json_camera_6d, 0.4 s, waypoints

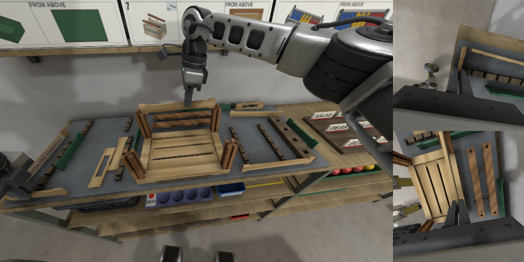R -31 -95 444, -17 72 67, -12 -69 71, 5. L -476 174 367, -19 72 67, -11 -69 71, 6. Base. Camera 426, 0 -71 -70
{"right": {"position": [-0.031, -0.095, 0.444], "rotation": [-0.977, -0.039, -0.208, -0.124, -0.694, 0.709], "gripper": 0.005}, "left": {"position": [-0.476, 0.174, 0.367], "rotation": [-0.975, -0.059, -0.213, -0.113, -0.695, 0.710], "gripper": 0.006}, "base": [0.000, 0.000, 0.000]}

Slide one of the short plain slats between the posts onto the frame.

{"right": {"position": [-0.031, -0.091, 0.448], "rotation": [-0.975, -0.048, -0.217, -0.123, -0.695, 0.708], "gripper": 0.000}, "left": {"position": [-0.476, 0.174, 0.367], "rotation": [-0.975, -0.060, -0.213, -0.112, -0.698, 0.708], "gripper": 0.000}, "base": [0.000, 0.000, 0.000]}
